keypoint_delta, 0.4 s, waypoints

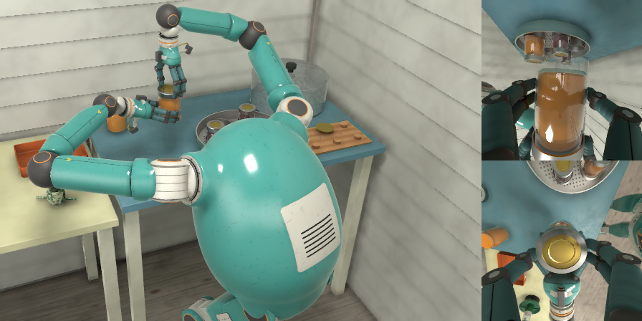R -189 781 1581, 0 100 0, 66 1 -75, 70, tips 0 -45 145, 12 42 147, -12 43 147. L -193 860 1580, 73 34 59, -63 0 78, 67, tips 0 42 145, 12 -42 146, -12 -42 147. Base. Camera 1058, 3 55 83, 100 -5 0

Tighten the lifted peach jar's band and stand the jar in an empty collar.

R500499500510500488491500511t500514499i500489499m500489499 L500500500509500488491500511t500464489i500532493m500531493 B500500466
